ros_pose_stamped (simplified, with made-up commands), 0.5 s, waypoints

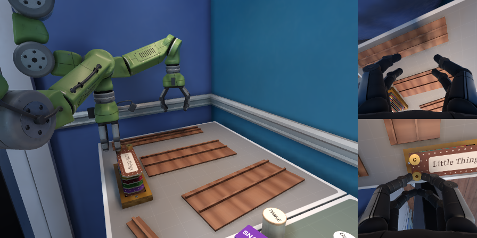R 233 85 96, 0 0 -100, -6 -100 0, 14, tips 18 -16 146, 18 15 145, -18 5 142, -18 -6 142. L 515 288 140, 0 0 -100, 94 -35 0, 67, tips 18 42 147, 18 -42 146, -18 -42 147, -18 42 147. Base. Camera 241 -589 386, 30 90 -31, 94 -33 -5
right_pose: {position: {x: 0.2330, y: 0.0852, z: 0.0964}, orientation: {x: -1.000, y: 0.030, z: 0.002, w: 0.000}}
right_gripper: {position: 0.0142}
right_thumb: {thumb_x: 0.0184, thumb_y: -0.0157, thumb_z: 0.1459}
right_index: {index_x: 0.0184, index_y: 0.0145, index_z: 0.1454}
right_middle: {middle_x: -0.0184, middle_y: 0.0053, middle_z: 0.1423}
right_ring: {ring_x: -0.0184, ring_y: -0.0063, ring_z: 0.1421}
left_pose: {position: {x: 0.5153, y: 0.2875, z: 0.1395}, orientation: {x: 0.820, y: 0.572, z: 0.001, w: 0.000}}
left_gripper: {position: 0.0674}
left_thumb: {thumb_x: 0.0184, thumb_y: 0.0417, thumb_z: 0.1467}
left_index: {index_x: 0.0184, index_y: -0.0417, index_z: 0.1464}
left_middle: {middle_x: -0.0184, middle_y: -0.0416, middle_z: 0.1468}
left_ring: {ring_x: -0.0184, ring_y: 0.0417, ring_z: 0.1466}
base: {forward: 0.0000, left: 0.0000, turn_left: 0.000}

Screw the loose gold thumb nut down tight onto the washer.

right_pose: {position: {x: 0.2407, y: 0.0990, z: 0.0968}, orientation: {x: -0.897, y: 0.442, z: -0.001, w: 0.001}}
right_gripper: {position: 0.0003}
right_thumb: {thumb_x: 0.0184, thumb_y: -0.0032, thumb_z: 0.1414}
right_index: {index_x: 0.0184, index_y: -0.0014, index_z: 0.1392}
right_middle: {middle_x: -0.0184, middle_y: -0.0019, middle_z: 0.1391}
right_ring: {ring_x: -0.0184, ring_y: 0.0006, ring_z: 0.1393}
left_pose: {position: {x: 0.5153, y: 0.2876, z: 0.1395}, orientation: {x: 0.820, y: 0.572, z: 0.001, w: 0.001}}
left_gripper: {position: 0.0676}
left_thumb: {thumb_x: 0.0186, thumb_y: 0.0414, thumb_z: 0.1466}
left_index: {index_x: 0.0184, index_y: -0.0416, index_z: 0.1464}
left_middle: {middle_x: -0.0184, middle_y: -0.0418, middle_z: 0.1470}
left_ring: {ring_x: -0.0184, ring_y: 0.0419, ring_z: 0.1460}
